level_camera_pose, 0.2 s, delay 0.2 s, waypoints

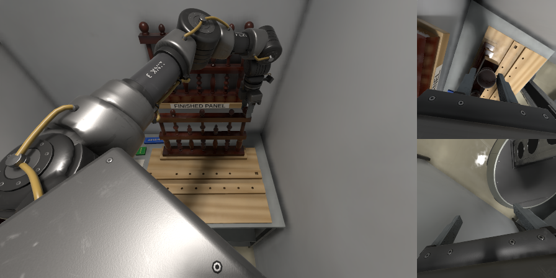R 206 987 -297, -1 100 2, -77 -2 64, 110. L 166 492 575, 0 100 0, 24 0 -97, 44. Base. Head 39 50. Camera 1609, 0 77 64, 100 0 0
R552747176499600502423498564110 L542623394500600500524500403044 B500500500 E500500

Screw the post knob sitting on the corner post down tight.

L542623393500600500592500461044 B501500500 E495500
